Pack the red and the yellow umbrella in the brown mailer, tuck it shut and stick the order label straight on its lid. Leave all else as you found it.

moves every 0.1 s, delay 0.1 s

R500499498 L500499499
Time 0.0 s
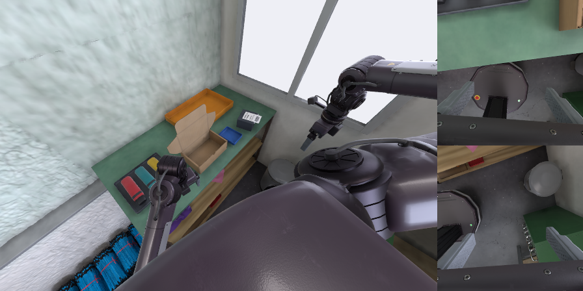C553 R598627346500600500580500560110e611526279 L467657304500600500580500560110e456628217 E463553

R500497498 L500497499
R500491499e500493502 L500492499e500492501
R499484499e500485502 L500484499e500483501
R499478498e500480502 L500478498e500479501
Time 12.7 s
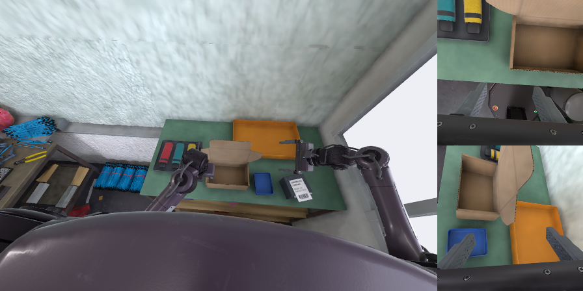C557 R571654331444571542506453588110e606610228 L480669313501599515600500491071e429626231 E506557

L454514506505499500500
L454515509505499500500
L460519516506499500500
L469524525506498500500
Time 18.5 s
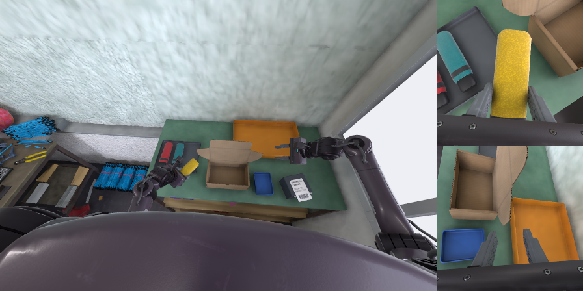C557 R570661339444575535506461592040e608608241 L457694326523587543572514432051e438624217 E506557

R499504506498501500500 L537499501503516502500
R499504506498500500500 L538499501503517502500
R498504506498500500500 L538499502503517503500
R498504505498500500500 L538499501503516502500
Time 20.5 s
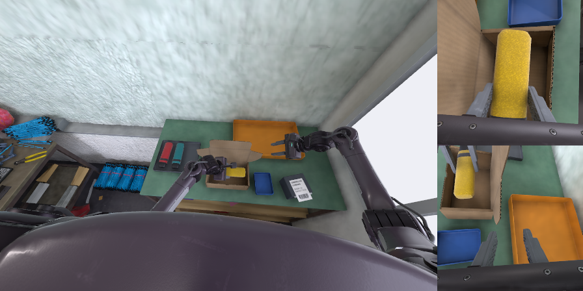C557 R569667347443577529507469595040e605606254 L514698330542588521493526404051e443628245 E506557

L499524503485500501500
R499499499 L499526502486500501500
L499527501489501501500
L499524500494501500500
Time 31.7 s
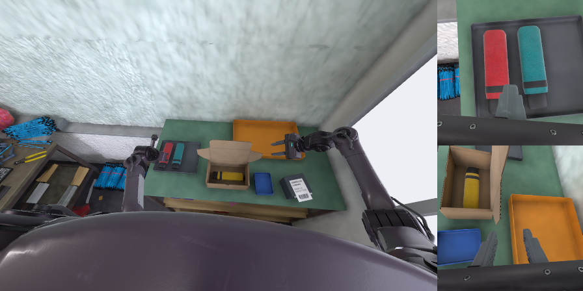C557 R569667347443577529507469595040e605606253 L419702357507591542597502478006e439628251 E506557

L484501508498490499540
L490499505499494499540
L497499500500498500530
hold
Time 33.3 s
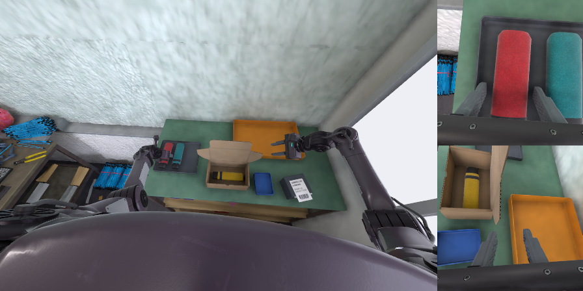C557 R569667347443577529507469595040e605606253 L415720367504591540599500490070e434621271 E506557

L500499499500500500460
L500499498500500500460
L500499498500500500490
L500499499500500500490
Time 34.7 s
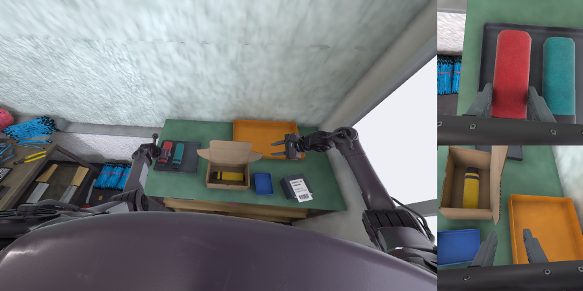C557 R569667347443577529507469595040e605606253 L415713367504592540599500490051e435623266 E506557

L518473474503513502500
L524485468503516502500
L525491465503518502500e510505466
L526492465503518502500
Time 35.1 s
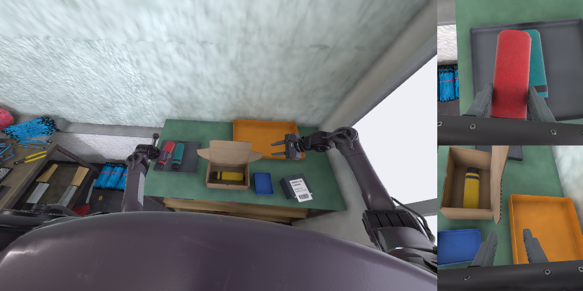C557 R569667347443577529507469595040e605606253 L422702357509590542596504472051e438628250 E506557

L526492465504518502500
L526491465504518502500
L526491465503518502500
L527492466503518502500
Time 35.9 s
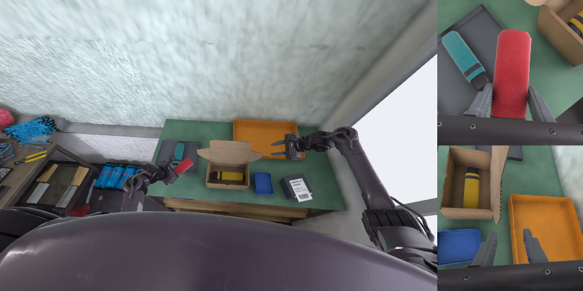C557 R569667347443577529507469595040e605606254 L448695329526587541566515426051e441626222 E506557

L549498495503518503500e501501501
L552499500503517502500e500503508
L553499502503517502500e500503513
L553499503504517502500e501504517
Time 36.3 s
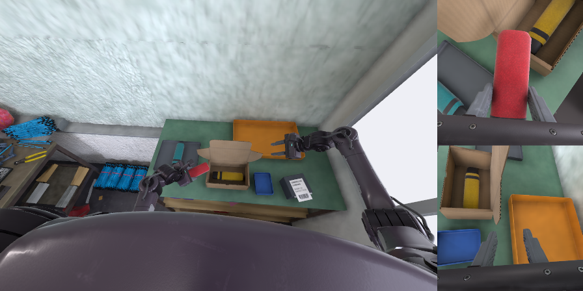C557 R569667347443577529507469595040e605606254 L469694326533587537542521412051e440625221 E506557

L552499502504517502500e502505520
L552499502503517502500e505505523
L552499502503517502500e507504526
L551499502503517502500e509503528
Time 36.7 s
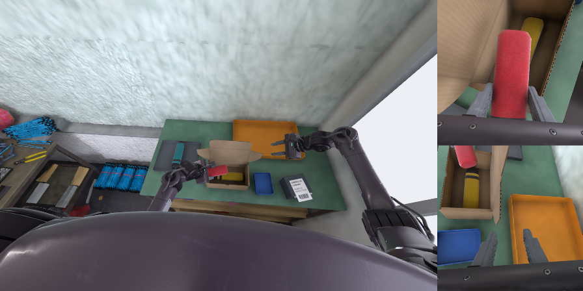C557 R569667347443577529507469595040e605606254 L494694328539587531516527405051e441627229 E506557

L544499501503515502500e510502525
L534498501502511501500
L518498500501506500500
L504498499
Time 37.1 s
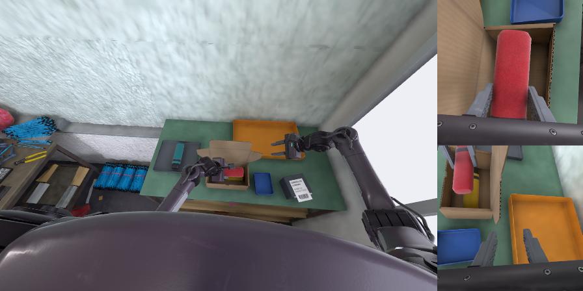C557 R569668347443577529507469595040e604606253 L513695329542587525494531405051e445628240 E506557

hold
hold
hold
hold
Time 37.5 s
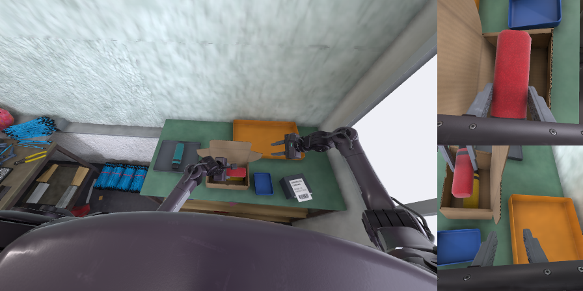C557 R569667347443577529507469595040e605606253 L515695329543587525492531405051e445628241 E506557

hold
L499499500
hold
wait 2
L498508501494500501500
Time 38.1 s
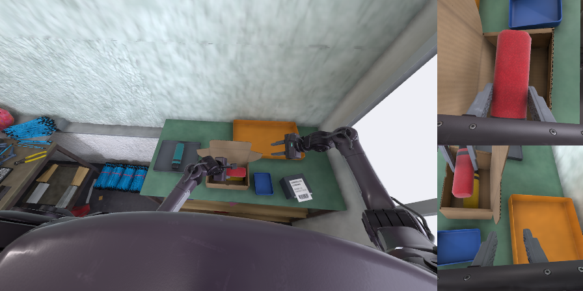C557 R569667347443577529507469595040e605606253 L515695329543587525492531405051e445628241 E506557

L498517503487500501500
L499520504484500501500
L500521503483500502500
L500521501487500501500
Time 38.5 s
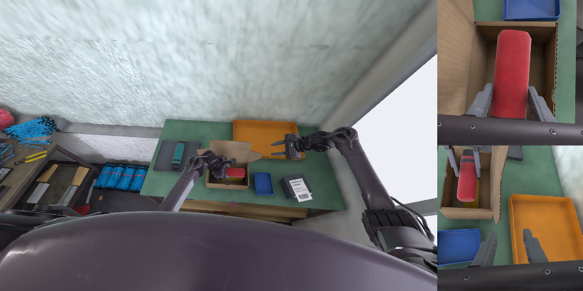C557 R569667347443577529507469595040e604606253 L514703331541591507492512401051e452628249 E506557

L499521500492500500500
L497518499496499500500
L498513499499499500519
L499507499
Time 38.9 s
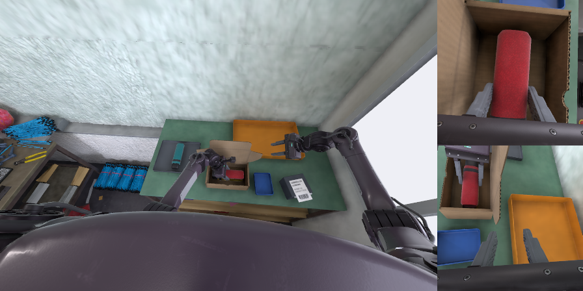C557 R569667347443577529507469595040e604606253 L514712331541591497493500400051e457625260 E506557

L499502500
hold
hold
hold
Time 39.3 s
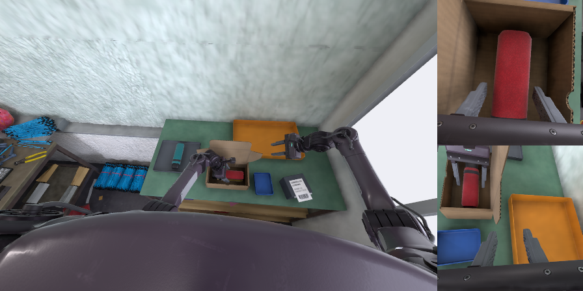C557 R569667347443577529507469595040e604606253 L515713331541591497493500400070e457625261 E506557

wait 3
L499485498
L498472498501500500500
L495470497507500500500
L491473495513500499500e486508466
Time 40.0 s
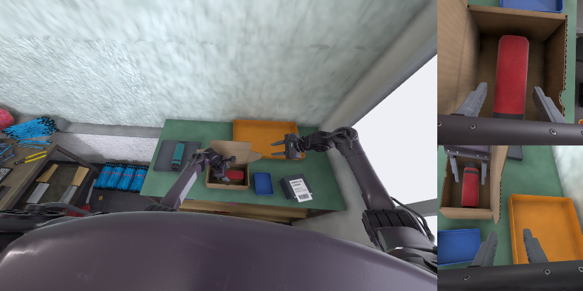C557 R569667347443577529507469595040e604606253 L514707331541591498493501400070e457626258 E506557

L486476493516500499500e477507463
L483476494518500500470e470504466
L474473497517499502500
L465470500515498503500
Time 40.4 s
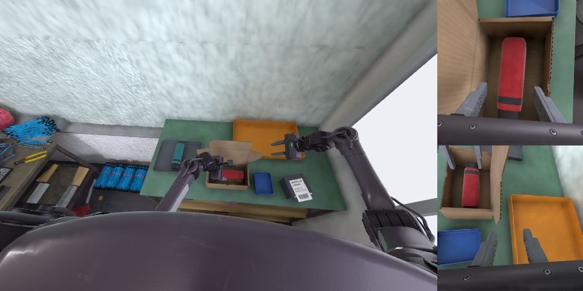C557 R569667347443577529507469595040e604606253 L509696329541589519493524403070e446628242 E506557

L460469502512497505500
L457469503510497506500
L456470504509497506500e473492485
L456471506508496507500e477492488
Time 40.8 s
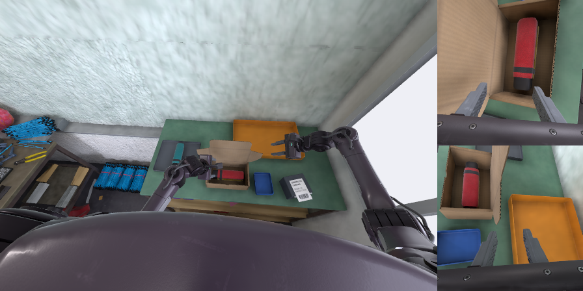C557 R569667347443577529507469595040e605606254 L493682330533586538494542409070e431626231 E506557

L461472515505496508500e491498501
L467475526500497508500e511506518
L480483537494498506500e538513540
L493492543489498505500e553511556
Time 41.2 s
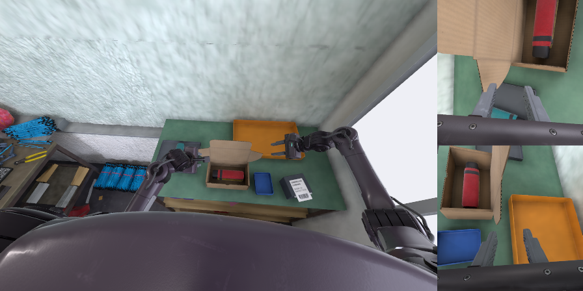C557 R570667347443577529507469595040e605606254 L476670337521586545494548412040e428626232 E506557

L501495538488499504500
L503495528490499503500
L501497513495499502500
L498498501499500501500
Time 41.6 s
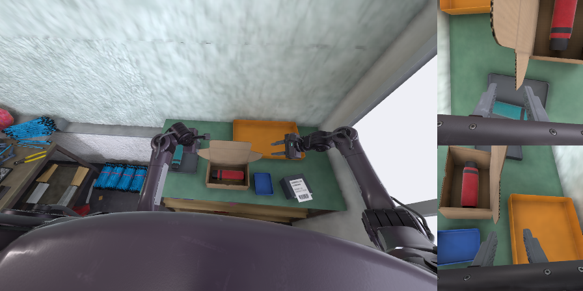C557 R569668347443577529507469595040e604606253 L474667353515594531493532406040e447628252 E506557

hold
hold
R493508499494500500500 L500506499494500500500
R487517499488500501500e490494528 L501513498488500501500
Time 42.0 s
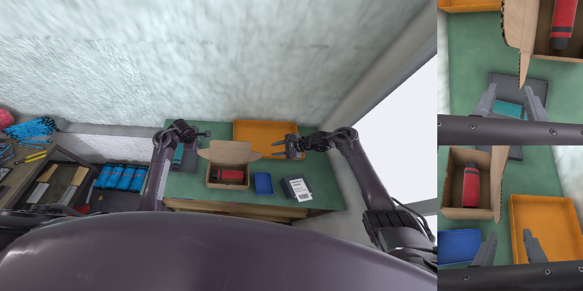C557 R569667347443577529507469595040e605606253 L474667354514594530493531405040e448627254 E506557

R485521499485500501500e488490533 L502515498486500501500
R485521497485500501500 L501515497486500501500
R485519496487501501500 L501516495487500501500
R484518496489500500460 L501517494489500501460
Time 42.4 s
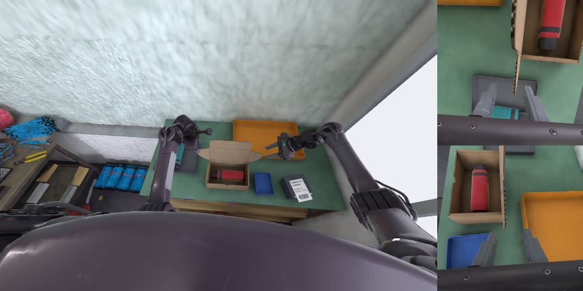C557 R563676346441580513507489599040e599603265 L475674353513599510492511401040e455625262 E506557

R485516496 L501517495494500500500
R488513498498500499500 L500516498498500500500
R493508498 L500509499
L499502499
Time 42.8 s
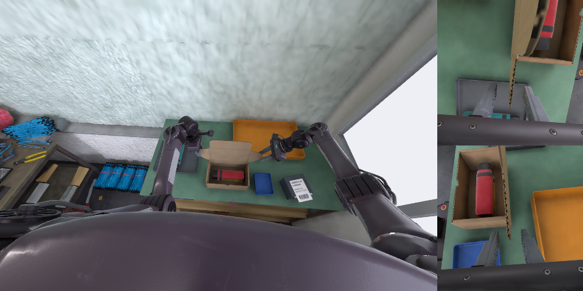C557 R558684345441581504507500600026e592602273 L476682352512599499492500400040e455623266 E506557

hold
hold
hold
hold
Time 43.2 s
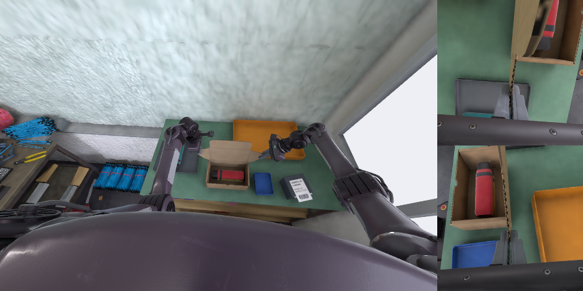C557 R557685346442581504507500600002e592602274 L476682352512599499492500400002e454623267 E506557

R498499495501508500500 L500499495500492500500
R498499491501516500500 L500499492500484500500
R497499487501518501500 L501499489501482500500
R496499488500519501500 L501499489500482500500
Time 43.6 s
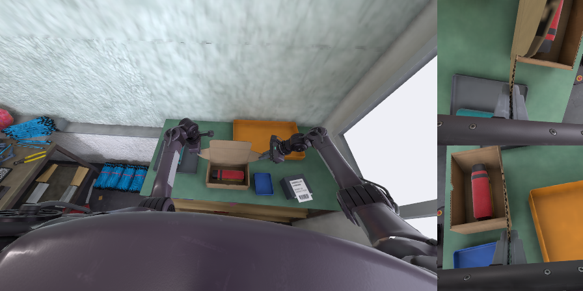C557 R557685344443581511519500598002e595607264 L476682350512599501504500400002e455624263 E506557

R495499490500519501500 L501500491499481500500
R495499491500518501500 L502500492500481500500
R494499492500518501500 L503499492500482500500
R493499492500518501500 L503499491500482500500
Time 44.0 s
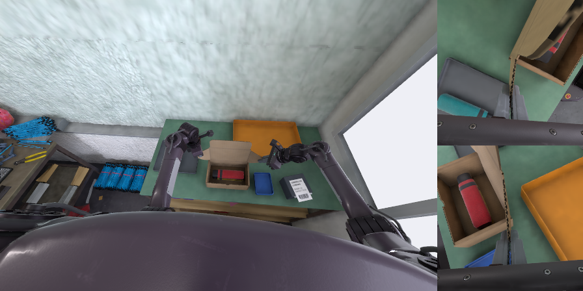C557 R556685340448581528547500588002e598614248 L476682347512599505532501405002e454626257 E506557

R493499492500518500500 L503499491500481500500
R492499492500518500500 L504499492500482500500
R492499493500518500500 L505499492499482500500
R491499493500518500500 L505500493499482500500
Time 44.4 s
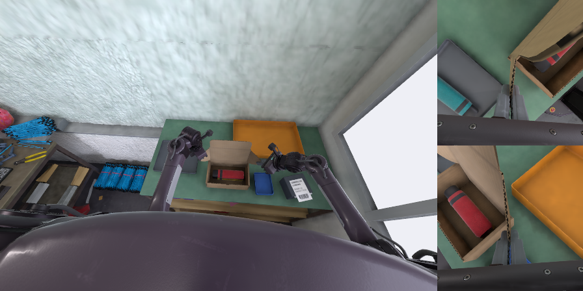C557 R553685337458581541570500572002e596617235 L478682343510599508558501418002e452627252 E506557

R491499494501518500500 L505500493500482500500
R491499494501518501500 L506499493500482500500
R491499495500518501500 L506499494500482500500
R490499496500517500500 L506500494500482500500
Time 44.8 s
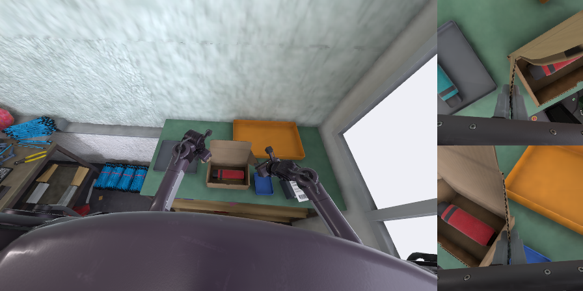C557 R550685334472581551587500549002e592620224 L481682341507599510579501438002e450628249 E506557

R490499496501517500500 L507500495500482499500
R490499497501518500500 L507500495500482499500
R490500497502518500500 L507500495501482500500
R490500497503518500500 L507500495502482499500
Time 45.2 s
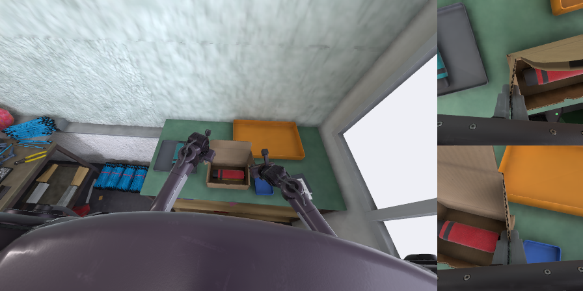C557 R546685333487581557597500523002e586622219 L484683339505599512593500463002e448628248 E506557

R490501496504517501500 L507501494504483499500
R490503495507516501500 L507503493506484498500
R492505493511514501500 L506505491510487497500
R493507492514510500500 L504507489513490497500
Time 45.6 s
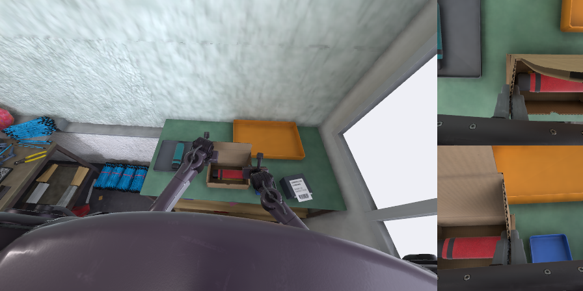C557 R542686331503576564600500496002e581624218 L488683337502598519599500489002e443628247 E506557

R496509491516506499500 L502509489516494498500
R498511490517502499500 L500511489518498498500
R500512491518500498500 L499513489518500498500
R501512491517499498500 L499514489518501499500
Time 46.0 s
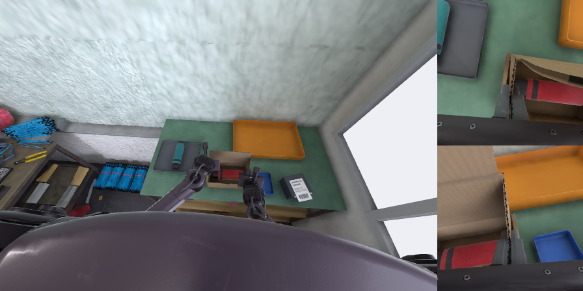C557 R541690328510558581599502486002e577624215 L489687333502590543600498499002e429626243 E506557

R501512493517498497500 L498514490517502499500e487496494
R500511494515498497500 L498513492516503500500
R500506496509499498500 L499508494509502500500
R500501498
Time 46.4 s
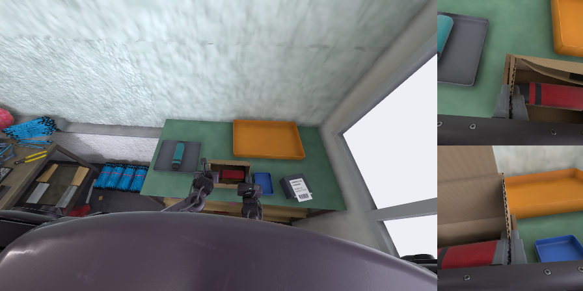C557 R541696325509534594599502490002e573626215 L488693329504576565600498496002e421624241 E506557

L500501498500500500500
hold
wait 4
R501499499
hold
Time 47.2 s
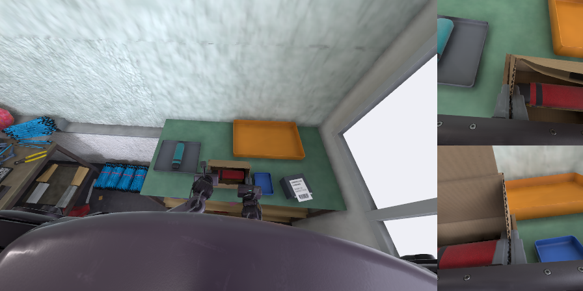C557 R541696325509532594599502490002e572626216 L488694329505574567600498495002e421624241 E506557

hold
hold
L500499499
hold
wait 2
